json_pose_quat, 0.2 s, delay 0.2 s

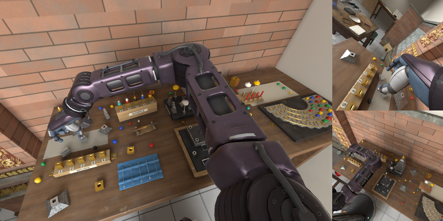R 513 25 944, 4 6 -100, 40 91 7, 29, tips 13 11 105, 13 67 105, 5 37 62, -8 34 56, -18 33 50. Base. Head -37 45. Camera 116 -51 1336, 56 -43 -71, -61 -79 0
{"arm": {"position": [0.513, 0.025, 0.944], "rotation": [0.011, 0.207, 0.978, 0.035], "gripper": 0.029, "thumb": [0.013, 0.011, 0.105], "index": [0.013, 0.067, 0.105], "middle": [0.005, 0.037, 0.062], "ring": [-0.008, 0.034, 0.056], "little": [-0.018, 0.033, 0.050]}, "base": [0.000, 0.000, 0.000], "head": [-0.653, 0.783]}

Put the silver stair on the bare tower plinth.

{"arm": {"position": [0.541, 0.048, 0.909], "rotation": [0.097, 0.079, 0.992, 0.023], "index": [0.013, 0.068, 0.105], "middle": [0.006, 0.037, 0.063], "ring": [-0.009, 0.034, 0.056], "little": [-0.017, 0.033, 0.050]}}
